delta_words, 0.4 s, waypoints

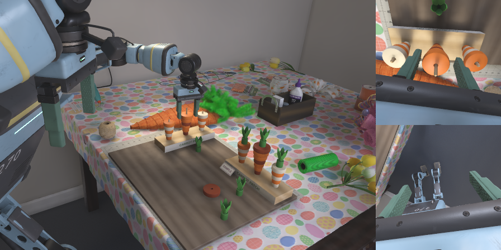R -175 249 479, 0 100 0, -12 0 -99, 110. L 26 561 1179, 0 100 -1, -91 0 -41, 61. Base. Camera 704, 2 46 89, 100 -5 0

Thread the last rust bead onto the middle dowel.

R near 1 L right 40 down 21 near 147 tipaway 0 open 10 B500500500
